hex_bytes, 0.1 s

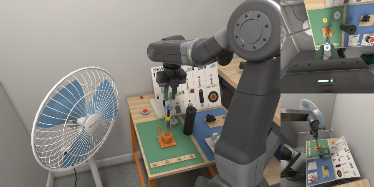R 110 480 643, 0 100 0, 97 0 22, 23. Base. Camera 765, -2 58 81, 100 3 0

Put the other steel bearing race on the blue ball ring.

80180085B800800800FFF800800800
